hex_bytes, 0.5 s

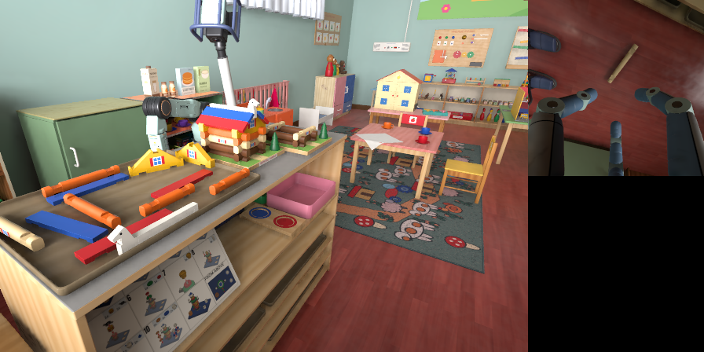R -484 857 1377, 1 100 3, -68 3 -73, 62, tips 0 -39 147, 34 19 147, -33 19 147. Base. Camera 1197, 0 40 92, 100 -1 0

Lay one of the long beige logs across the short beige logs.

98D7E8D3F7E8807964905800800800800800800800800800800800800
